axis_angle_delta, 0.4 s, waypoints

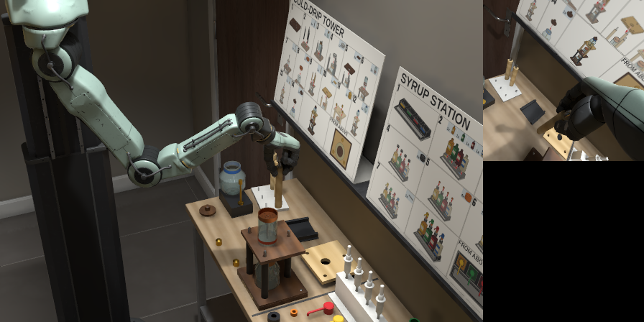R 230 589 326, 0 0 -100, -23 97 0, 12, tips 20 39 148, 30 72 150, 8 69 149, -13 52 68. Base. Camera 1899 -165 1520, -79 30 -54, 36 93 -1

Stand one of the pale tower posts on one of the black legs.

position: 8.9 -1.6 2.8; rotation: -0.32 -0.06 -0.95 0.5; gripper: 0.0; thumb: 0.1 1.5 -0.4; index: -0.1 -0.8 -0.3; middle: -0.1 -0.5 -0.2; ring: 0.0 0.0 0.0
base: 0.0 0.0 0.0
